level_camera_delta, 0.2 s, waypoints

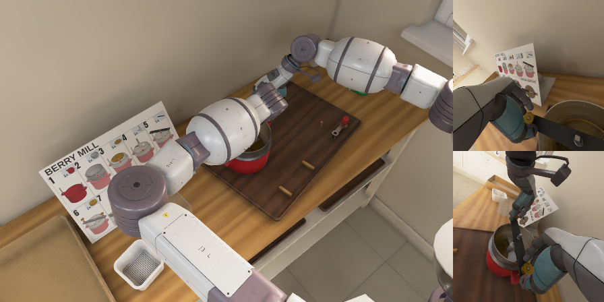R 122 964 844, 0 100 -1, -97 0 -23, 32, tips 21 32 154, 33 84 154, 9 84 155. L -21 964 686, 0 100 1, 100 0 7, 32, tips 22 -32 154, 33 -84 155, 9 -84 155. Base. Camera 1146, -2 82 57, 100 2 0

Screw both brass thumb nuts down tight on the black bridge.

R499502499500500500501t500500500i500499500m500500500 L501502500499500500501t499501500i500500500m500500500 B500500500
